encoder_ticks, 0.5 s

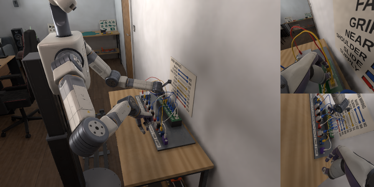R joints 26 67 -64 132 21 -56 23, 393 -234 188, 16 -28 -95, 71 70 -9, 9, tips 15 30 124, 15 64 126, 7 44 75, -10 41 66, -21 39 59. L joints 34 2 -29 52 -29 -79 128, 669 229 89, 45 3 -89, 1 -100 -3, 2, tips 15 -35 124, 16 -60 126, 6 -45 63, -10 -43 56, -22 -42 51. Torso joints 886. Base. Camera 212 -1008 850, 18 86 -48, 97 -22 -4
2340,2811,1324,3546,2289,1414,2307,9,15,30,124,15,64,126,7,44,75,-10,41,66,-21,39,59,2435,2071,1722,2640,1718,1154,3510,2,15,-35,124,16,-60,126,6,-45,63,-10,-43,56,-22,-42,51,886,0,0,2048

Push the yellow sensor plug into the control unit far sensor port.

2340,2813,1325,3547,2290,1414,2308,8,15,30,124,15,64,126,6,44,75,-10,41,66,-21,39,59,2433,2074,1727,2661,1725,1139,3493,0,19,-65,110,22,-28,110,6,-45,63,-10,-44,56,-22,-42,51,885,0,0,2048
